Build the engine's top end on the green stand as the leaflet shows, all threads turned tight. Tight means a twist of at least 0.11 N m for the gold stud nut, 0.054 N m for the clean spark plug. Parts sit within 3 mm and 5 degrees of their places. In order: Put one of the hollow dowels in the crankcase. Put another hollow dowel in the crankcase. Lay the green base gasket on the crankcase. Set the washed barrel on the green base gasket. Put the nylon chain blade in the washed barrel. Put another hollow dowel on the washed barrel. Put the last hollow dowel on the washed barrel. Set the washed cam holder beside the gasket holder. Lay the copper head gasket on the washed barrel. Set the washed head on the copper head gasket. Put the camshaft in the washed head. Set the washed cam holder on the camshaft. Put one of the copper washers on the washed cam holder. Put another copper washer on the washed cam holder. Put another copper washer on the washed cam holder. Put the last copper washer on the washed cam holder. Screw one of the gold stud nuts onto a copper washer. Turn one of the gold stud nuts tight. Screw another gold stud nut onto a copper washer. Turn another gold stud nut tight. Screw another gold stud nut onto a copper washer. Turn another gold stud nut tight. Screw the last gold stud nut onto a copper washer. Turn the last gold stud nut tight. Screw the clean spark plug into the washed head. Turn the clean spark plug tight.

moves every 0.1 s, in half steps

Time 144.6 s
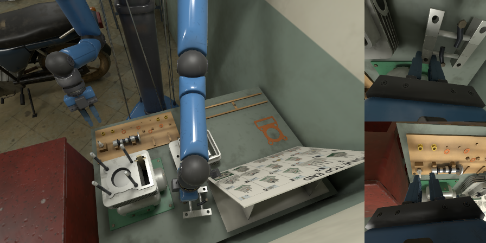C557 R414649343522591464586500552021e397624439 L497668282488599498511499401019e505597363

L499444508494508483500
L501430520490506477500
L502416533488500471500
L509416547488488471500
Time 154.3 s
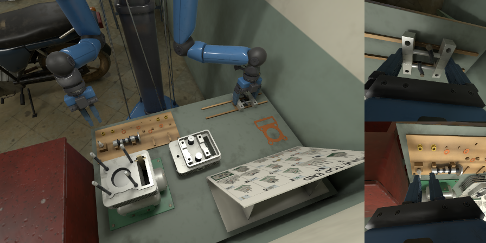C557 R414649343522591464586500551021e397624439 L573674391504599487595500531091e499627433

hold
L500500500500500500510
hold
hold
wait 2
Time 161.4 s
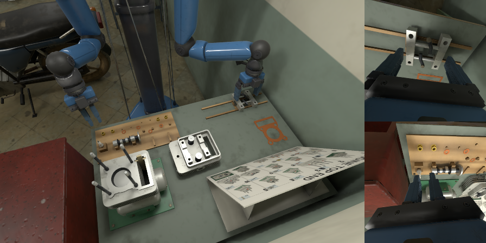C557 R414649343522591464586500551021e397624439 L573668391504599487595500532094e501627432

L500538500
L498530499
L498520499
L500510500
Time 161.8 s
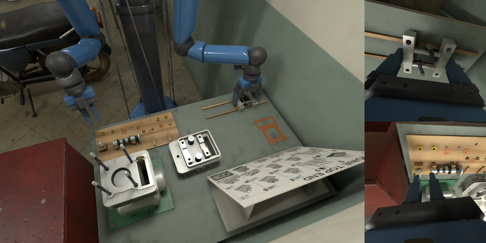C557 R414649343522591464586500551021e397624439 L573674391504599487595501532094e499627433

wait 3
L500500500500500500460
L500500500500500500460
L500500500500500500460
L500498500500500500460
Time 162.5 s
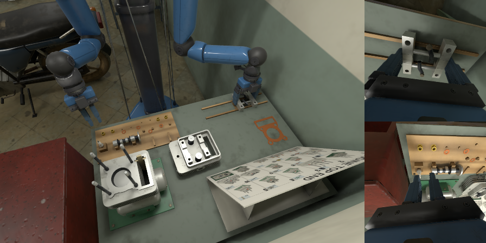C557 R414649343522591464586500551021e397624439 L573674391504599487595500532091e499627433

L500498500500500500490
L500498500500500500490
L500498500500500500490
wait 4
L500486500
L500472500
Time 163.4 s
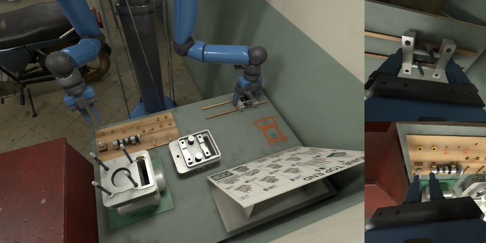C557 R414649343522591464586500551021e397624439 L573673391504599487595500532091e499627433

L500464500
L500464500
L499486502
L499512502
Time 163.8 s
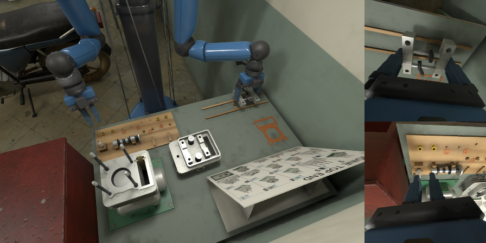C557 R414649343522591464586500551021e397624439 L573667391504599487595500532091e501627432

L499528502
L500530500
L500522500
L500512500
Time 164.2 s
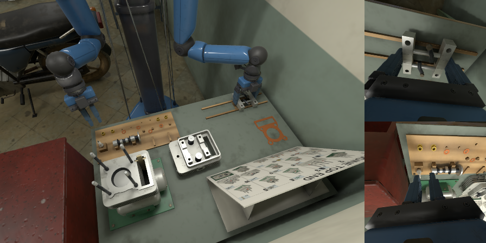C557 R414649343522591464586500551021e397624439 L573674391504599487595500532091e500627433

L500506500
hold
hold
L500500500500500500510
hold
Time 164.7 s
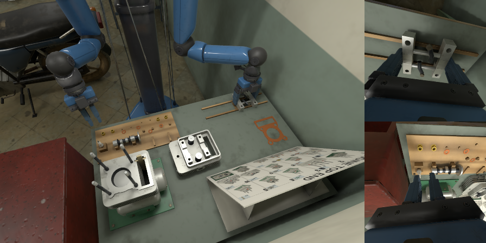C557 R414649343522591464586500551021e397624439 L573674391504599487595500532091e499627433

hold
hold
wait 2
L500488500
L500474500
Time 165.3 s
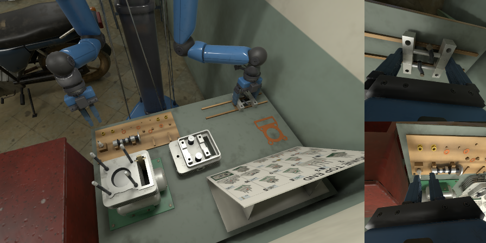C557 R414649343522591464586500551021e397624439 L573673391504599487595500532094e500627433

L500464500
L500458500
L499464502
L499476502
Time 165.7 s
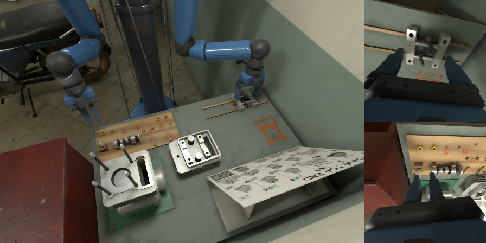C557 R414649343522591464586500551021e397624439 L573665391504599487595500532094e501627432

L500488500
hold
hold
hold
L500514500
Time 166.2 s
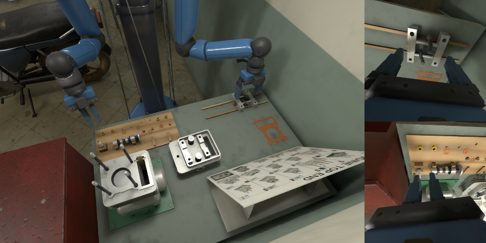C557 R414649343522591464586500551021e397624439 L573664391504599487595500532094e501627432

L498530499
L498536499
L500536500
L499530502
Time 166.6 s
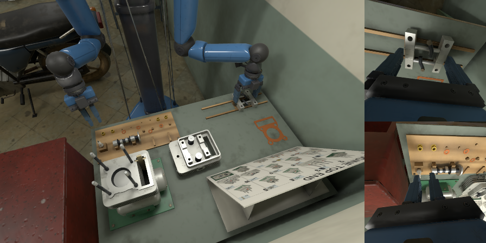C557 R414649343522591464586500551021e397624439 L573671391504599487595500532094e500627433

L499522502
L500510500
hold
hold
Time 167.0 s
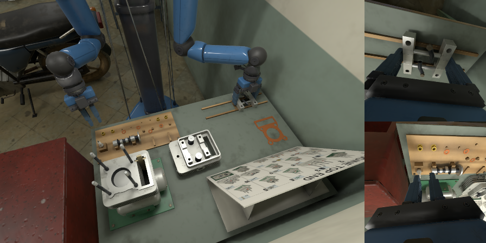C557 R414649343522591464586500551021e397624439 L573674391504599487595500532094e499627433

L500500500501500498460
L500500500500500500460
L500500500500500500460
hold
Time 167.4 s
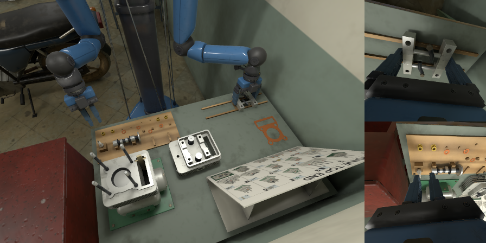C557 R414649343522591464586500551021e397624439 L573674391505599487595500532091e499627433

hold
L500498500500500500490
L500498500500500500490
L500498500500500500490
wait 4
L500486500
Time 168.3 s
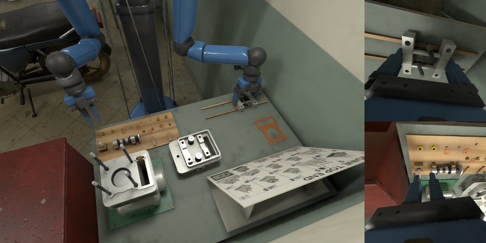C557 R414649343522591464586500551021e397624439 L573674391504599487595500532091e499627433

L500472500
L500464500
L500464500
L500486500
